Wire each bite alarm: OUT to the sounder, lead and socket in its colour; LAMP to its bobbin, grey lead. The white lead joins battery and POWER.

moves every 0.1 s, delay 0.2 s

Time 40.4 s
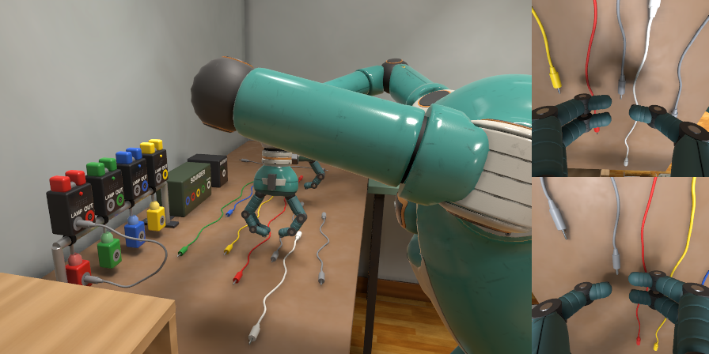C517 R526594523504599515404500527018t500482630i512517630m488517630e590517545 L504593445495598481596500473019t500519630i512482630m488482630e488514385

R500520494 L503519510e505508512
R500515497 L502516505e503506507
R500511500 L501511502
R500508500 L500509500
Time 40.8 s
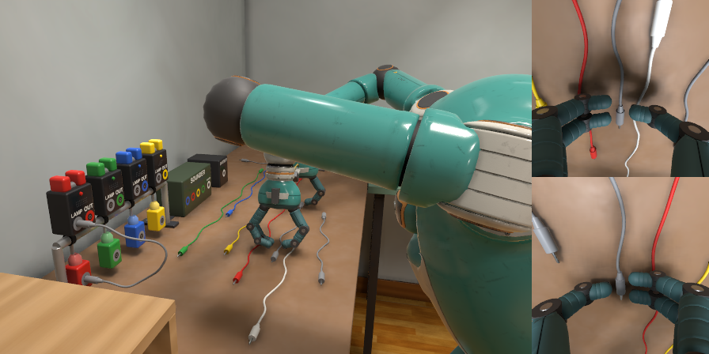C517 R526603519505599515404500527018t500482630i512517630m488517630e586521546 L506602451495598481596499472019t500519630i512482630m488482630e490520393

R500504500 L498505495
Ri500501501 L498502490
L497502488
Ri500501502 L497502488
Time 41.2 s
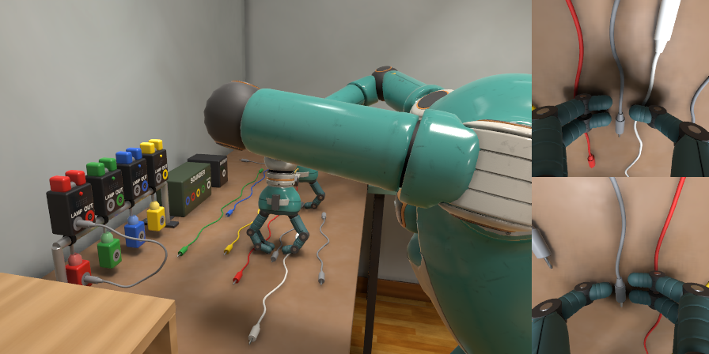C517 R526606519504599515404500528018t500482629i512517629m488517630e585522546 L506605450495598481596500472019t500519630i512483629m488482630e490522393

Ri500502502 L497502492i500499502
Li500498502
Ri500502503 Li500498503
Rt500499500 Li500497503
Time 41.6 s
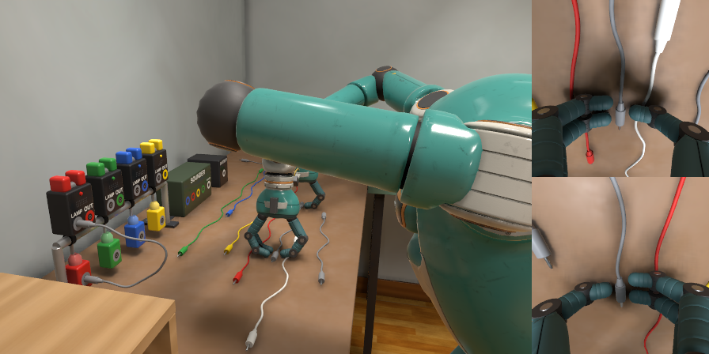C517 R526606519504599515404500528018t500482629i512517629m488517630e585522546 L505605447495598482596500472018t500518629i512484629m488482630e488522390

Rt500503500i500498502m500496500 Lt500496500i500502502m500504500
Rt500505500i500496501 Lt500495500i500503501m500505500
Rm500495500 Li500504501
R501503499t500504500i500496501m500495500 Lt500496500i500504501m500505500
Rt500503500i500497501m500495500 Lt500497500i500503501m500505500
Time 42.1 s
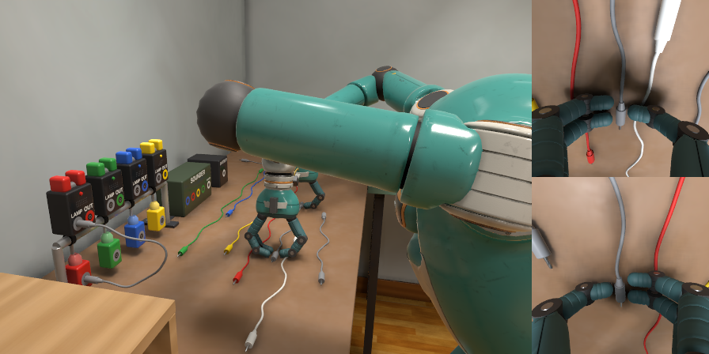C517 R526605519504599515404500528014t500484629i512515629m488515630e585522546 L505605447495598482596500472014t500516629i512485629m488485630e488522389

Rt500500501i500497501m500500501 Lt500497500i500503501m500505500
Rt500497500i500497501m500501500 Lt500501500i500504501m500499500
Rt500502498i500499500m500497498 Lm500499500
Rt500511493i500493497m500489494 Lt500496497i500502499m500504498
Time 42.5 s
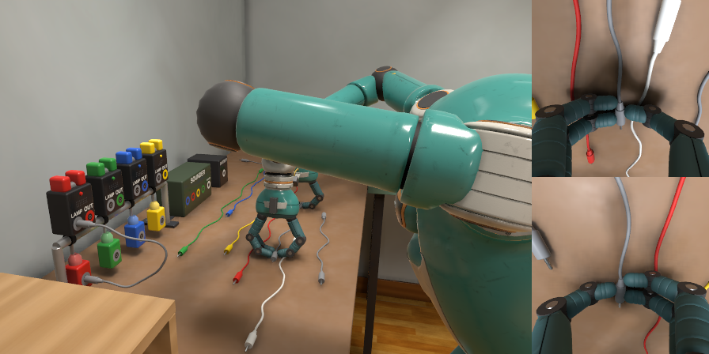C517 R526606519504599515404500528007t500487629i512512629m488511631e585522546 L505605446495598482596500472007t500513630i512489629m488489631e488522389

Rt500519488i500488494m500484491 Lt500487492i500507496m500511494
Rt500519487i500485492m500483490 Lt500480486i500513492m500517490
Rt500519487m500483490 Lt500480485i500515491m500518489
R501501500t500519486 L501500500t500480485
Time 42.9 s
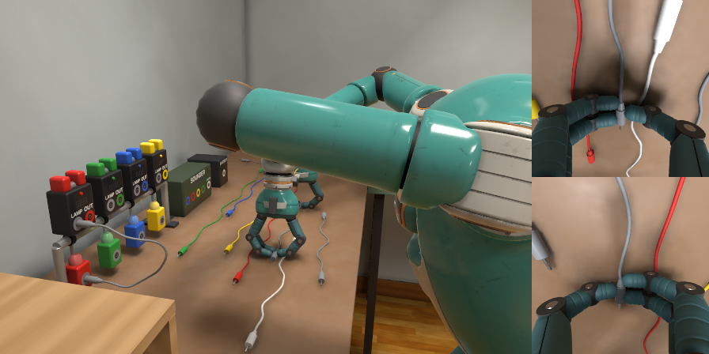C517 R526606519504599515404500528004t500489628i512510628m488510630e585522546 L505605446495598482596500472005t500512629i512491629m488490630e488522389

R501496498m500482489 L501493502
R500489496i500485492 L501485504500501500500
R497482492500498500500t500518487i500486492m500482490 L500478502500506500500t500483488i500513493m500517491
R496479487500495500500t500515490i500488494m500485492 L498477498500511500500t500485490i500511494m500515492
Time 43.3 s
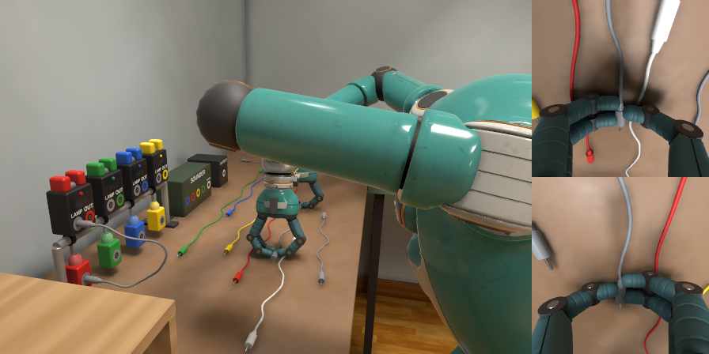C517 R526605519504599515404500528003t500490628i512509628m488510630e585522546 L505604447495598481596500472003t500511629i512492629m488490630e488521390

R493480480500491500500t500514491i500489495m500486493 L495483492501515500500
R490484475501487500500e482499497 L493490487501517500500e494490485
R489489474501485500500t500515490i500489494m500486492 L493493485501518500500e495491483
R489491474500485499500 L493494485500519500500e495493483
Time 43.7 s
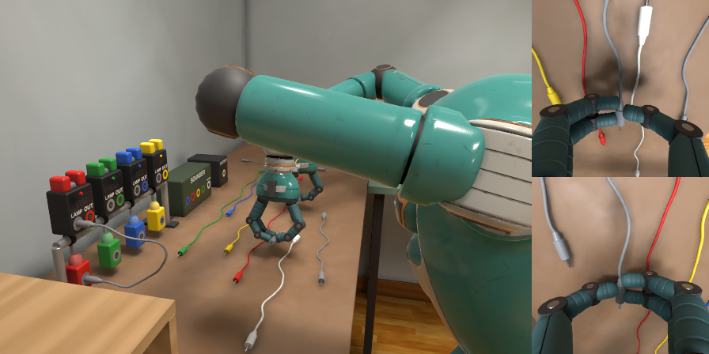C517 R524597514503599515402500521003t500489629i512509629m488510630e583521545 L504596446492598483591500459003t500511629i512492629m488490631e488517387

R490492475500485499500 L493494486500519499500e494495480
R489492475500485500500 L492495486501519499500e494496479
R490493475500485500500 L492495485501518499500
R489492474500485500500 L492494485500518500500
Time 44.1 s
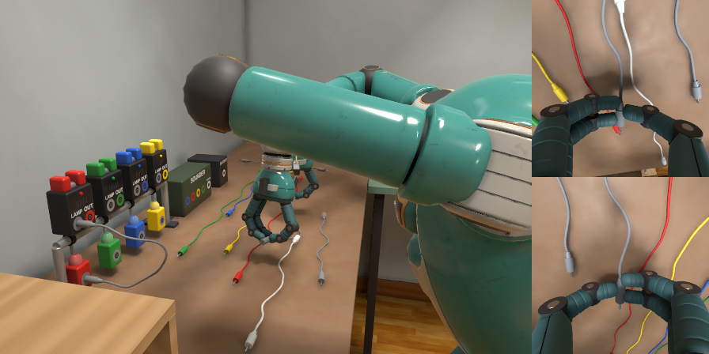C517 R519593503500599516400500499003t500489629i512509630m488510631e573522544 L501593440489598486576499436003t500511629i512492630m488490631e486513379

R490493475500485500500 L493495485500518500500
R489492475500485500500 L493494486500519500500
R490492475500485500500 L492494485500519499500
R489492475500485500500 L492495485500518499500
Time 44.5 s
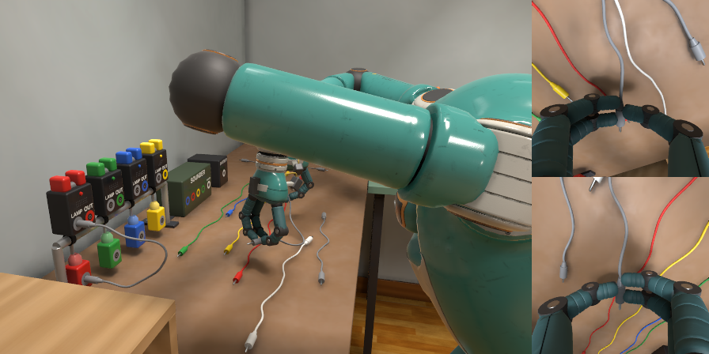C517 R515590492496599516403500476003t500489629i512509630m488510631e563523541 L497591434487599490556499417003t500511629i512492630m488490631e483512370

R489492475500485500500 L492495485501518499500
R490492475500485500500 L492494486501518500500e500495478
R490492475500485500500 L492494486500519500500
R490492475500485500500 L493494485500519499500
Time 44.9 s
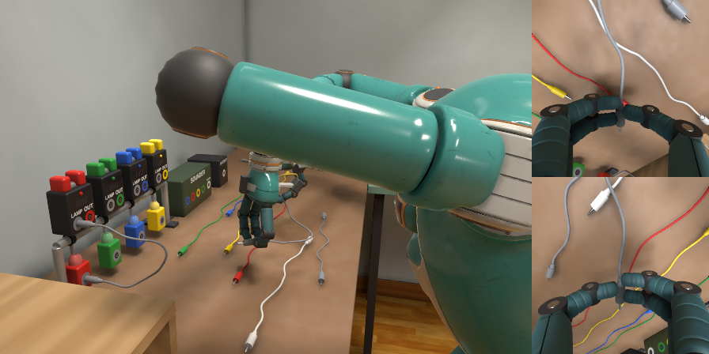C517 R510586481493599514411501455003t500489629i512509630m488510631e553524536 L494588427486599495531499405003t500511629i512492630m488490631e482512361

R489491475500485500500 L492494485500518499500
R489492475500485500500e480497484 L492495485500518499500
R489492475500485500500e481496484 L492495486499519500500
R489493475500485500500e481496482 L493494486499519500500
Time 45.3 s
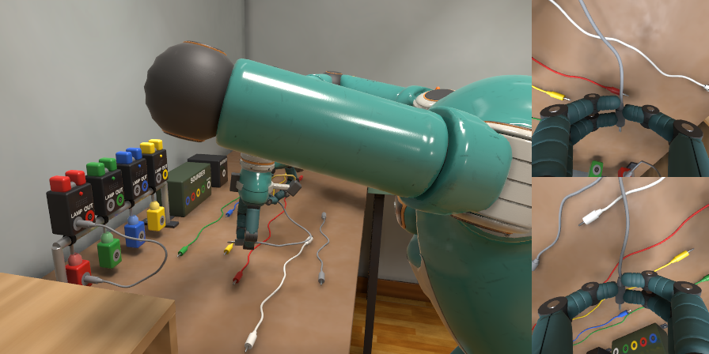C517 R505583470490599513423501436003t500489629i512509630m488510631e544525530 L491586421486599499504499400003t500511629i512492630m488490631e482510351

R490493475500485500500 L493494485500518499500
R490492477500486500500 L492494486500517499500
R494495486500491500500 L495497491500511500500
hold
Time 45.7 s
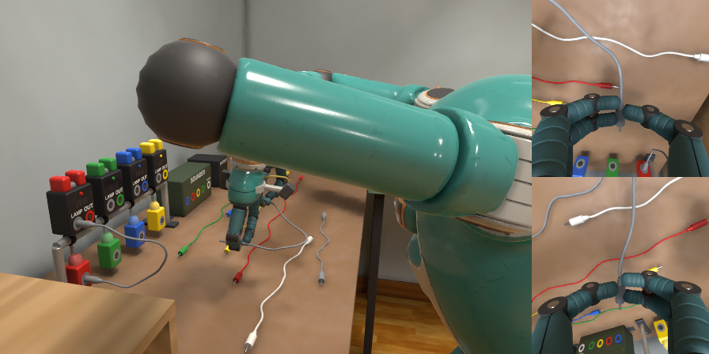C517 R500579460488599510439501421003t500489629i512509630m488510631e535523523 L487583415488599502477499403003t500511629i512492630m488490631e483510341

R500500500
hold
hold
hold
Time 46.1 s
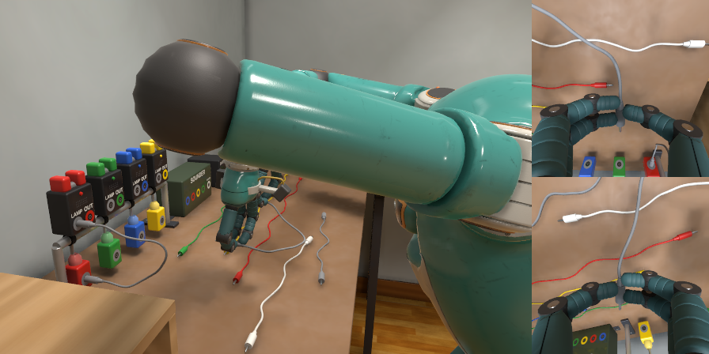C517 R499578456487599509446501416003t500489629i512509630m488510631e533523520 L486583413488599503467499405003t500511629i512492630m488490631e484510338

B505500500
B517499500
B532498501
B541498501
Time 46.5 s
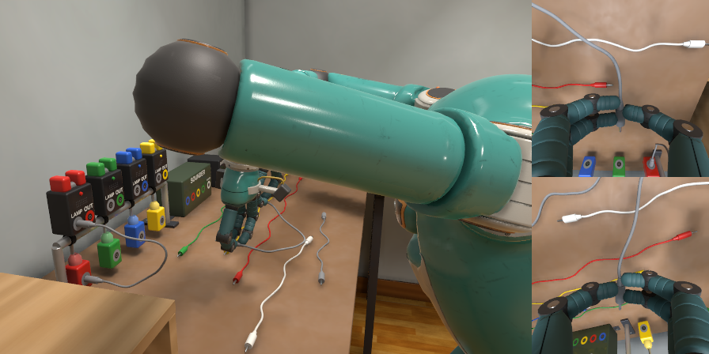C517 R498578456487599509446501416003t500489629i512509630m488510631e532523520 L486582413488599503468499405003t500511629i512492630m488490631e483510338

B539498500
R500500500 B526498500
hold
hold
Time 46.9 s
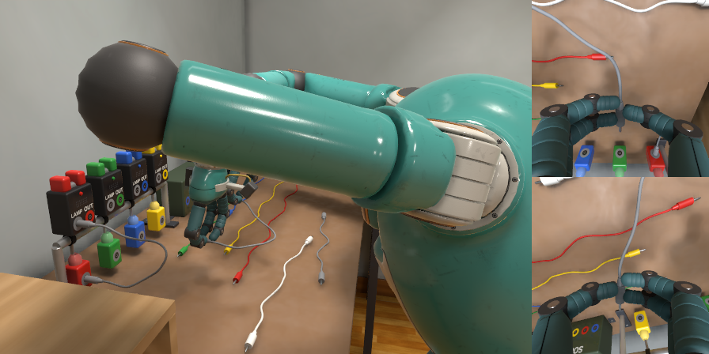C517 R483579461488599509446501416003t500489629i512509630m488510631e518523525 L470583418489599503468499405003t500511629i512492630m488490631e469510343

hold
hold
hold
hold
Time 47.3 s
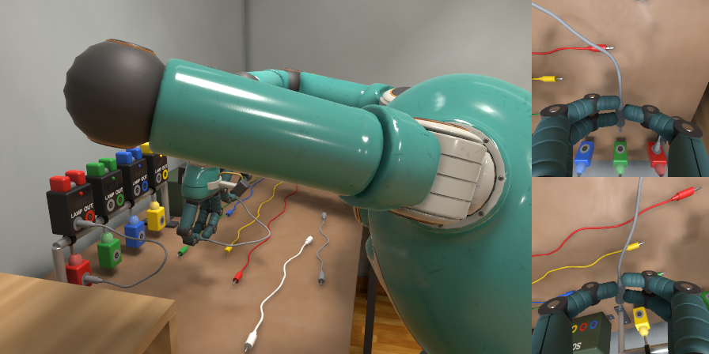C517 R482578462487599509446501416003t500489629i512509630m488510631e516523526 L470582419488599503468499405003t500511629i512492630m488490631e467510344

hold
hold
hold
hold
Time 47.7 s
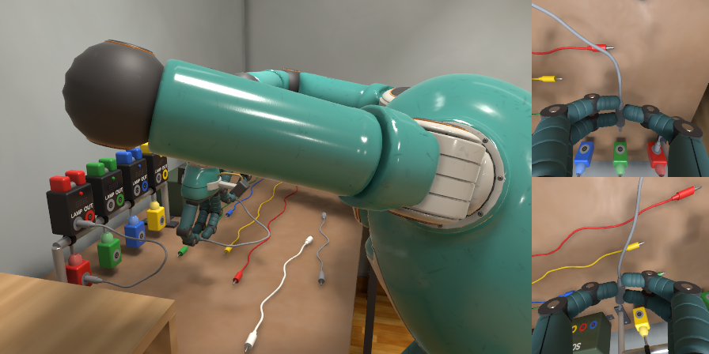C517 R482578462487599509446501416003t500489629i512509630m488510631e516523526 L469582419488599503468499405003t500511629i512492630m488490631e467510344

R489499503 L483504505
R478499506 L466508510
R472499508 L456512513
R472499508 L455514513
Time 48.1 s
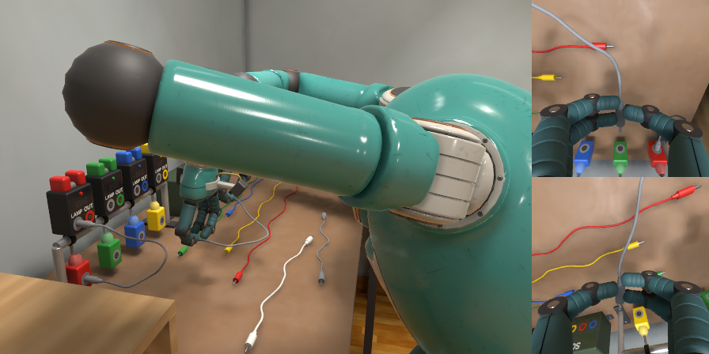C517 R480578462487599509446501416003t500489629i512509630m488510631e516523526 L467583419488599503468499405003t500511629i512492630m488490631e466511344

R475499507500500501500 L461517511t500483488i500512493m500516491e495513514
R479499505 L468521509t500482486i500514491m500518489e496511513
R483498505 L477521507t500480484i500515490m500519488
R487498504499500501500 L486518504t500479483i500516489m500520487
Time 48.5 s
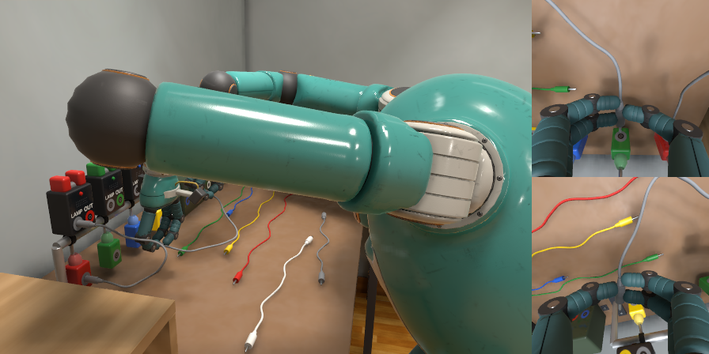C517 R469578466488599509446501416003t500489629i512509630m488510631e514524524 L449589425489599503468499405003t500511629i512492630m488490631e464517350

R493500502 L494511502t500480485i500515490m500519489
L498503501t500483488i500512492m500517491
L500500500t500484489i500511493m500516492
L500500500501500500500m500516491
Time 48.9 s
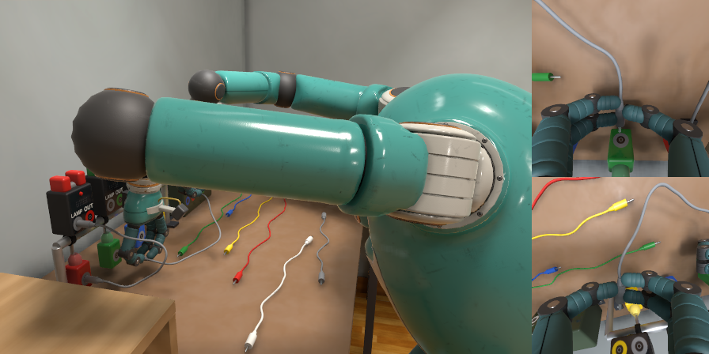C517 R463577467487599508446500416003t500489629i512509630m488510631e513524524 L442597427489599503468499405002t500511630i512492630m488490631e463521353

Li500512492
hold
hold
L499499500
